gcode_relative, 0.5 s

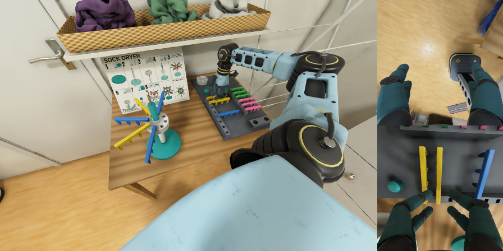R 450 -512 100, 1 5 -100, -95 30 1, 27, tips 18 -22 131, 19 22 131, -19 22 131, -19 -22 131. L 354 377 237, 0 0 -100, 0 -100 0, 112, tips 19 66 131, 19 -66 131, -19 -66 131, -19 66 131. Base. Head -38 54. Camera 110 -46 572, 46 -36 -81, -62 -79 0

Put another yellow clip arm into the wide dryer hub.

T1 G91 G1 X-1.0 Y-6.9 Z-25.9 A0.3 B-0.1 C-1.2 S27.9
